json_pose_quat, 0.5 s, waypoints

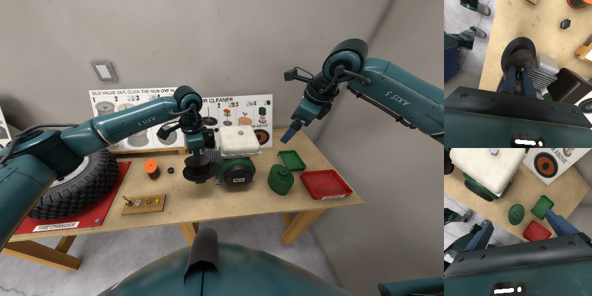R 486 -265 328, 33 5 -94, 74 -63 22, 110. L 485 47 220, 1 0 -100, 98 19 1, 13. Base. Head -5 42. Camera 112 -8 592, 74 -7 -67, -9 -100 0
{"right": {"position": [0.486, -0.265, 0.328], "rotation": [0.047, 0.889, 0.426, 0.161], "gripper": 0.110}, "left": {"position": [0.485, 0.047, 0.220], "rotation": [0.003, 0.634, 0.773, 0.004], "gripper": 0.013}, "base": [0.000, 0.000, 0.000], "head": [-0.090, 0.732]}

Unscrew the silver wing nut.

{"right": {"position": [0.486, -0.264, 0.328]}, "left": {"position": [0.485, 0.048, 0.221], "rotation": [0.001, 0.852, 0.524, 0.006], "gripper": 0.042}}
